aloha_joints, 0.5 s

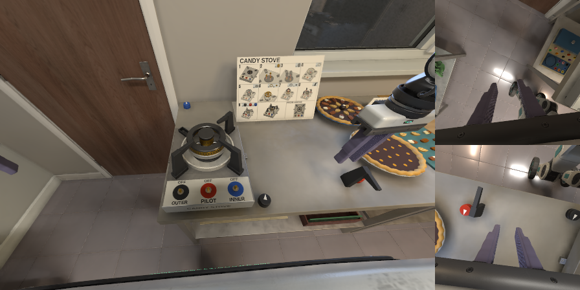R joints 117 82 -107 116 -82 97 30, 367 -395 155, 0 1 -100, -6 100 1, 34. L joints 117 89 -92 112 101 -113 -122, 330 450 228, 0 0 -100, 54 -84 0, 44. Torso joints 388. Base. Camera 147 -5 494, 65 -5 -76, -7 -100 0
[2.045, 1.548, -1.597, 1.953, 1.762, -1.979, -2.122, 0.34, 2.037, 1.430, -1.869, 2.021, -1.438, 1.686, 0.525, 0.26, 0.388, 0.000, 0.000, 0.000]

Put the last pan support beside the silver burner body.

[2.044, 1.547, -1.598, 1.952, 1.761, -1.979, -2.122, 0.34, 1.984, 1.588, -1.850, 1.881, -1.542, 1.701, 0.439, 0.26, 0.388, 0.000, 0.000, 0.000]
